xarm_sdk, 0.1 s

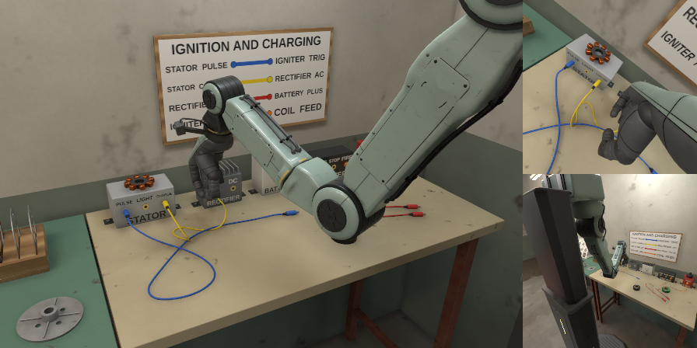R 606 171 84, -32 5 -95, 95 -2 -32, 15, tips 22 32 129, 23 81 131, 8 53 89, -13 48 80. Base. Camera -225 502 562, 79 -45 -42, -49 -87 1
arm.set_servo_cartesian([606.0, 171.2, 83.8, -161.2, -2.5, 87.6])
arm.set_gripper_position(112)
arm.move_thumb(21.9, 32.3, 128.5)
arm.move_index(23.0, 80.6, 130.7)
arm.move_middle(8.1, 52.6, 89.1)
arm.move_ring(-13.3, 48.2, 79.7)
base.move(0.0, 0.0, 0.0)

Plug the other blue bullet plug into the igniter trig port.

arm.set_servo_cartesian([606.3, 144.7, 83.4, -163.8, -2.4, 103.3])
arm.set_gripper_position(113)
arm.move_thumb(21.9, 32.2, 128.5)
arm.move_index(23.5, 80.0, 129.9)
arm.move_middle(8.1, 52.5, 88.4)
arm.move_ring(-13.3, 48.3, 79.0)
base.move(-0.1, 0.0, 0.0)
